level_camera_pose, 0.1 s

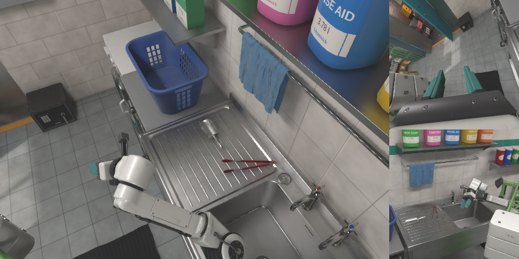R -326 731 442, -69 58 43, 72 50 48, 46. Camera 1950, -4 78 62, 100 5 0
R419683361431558543572550548046

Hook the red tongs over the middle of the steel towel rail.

R414681371418538542556564552046
